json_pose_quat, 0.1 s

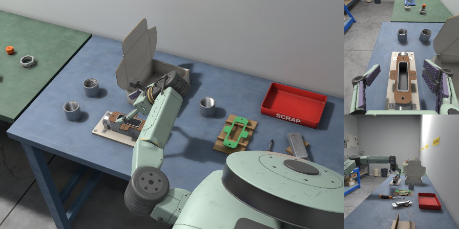R 538 610 121, -2 73 -69, 100 4 0, 99. Base. Camera -361 -51 1249, 60 33 -72, 44 -90 -5
{"arm": {"position": [0.538, 0.610, 0.121], "rotation": [0.284, -0.637, -0.661, -0.276], "gripper": 0.099}, "base": [0.000, 0.000, 0.000]}

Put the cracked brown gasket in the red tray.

{"arm": {"position": [0.541, 0.609, 0.101], "rotation": [0.283, -0.639, -0.659, -0.277]}}
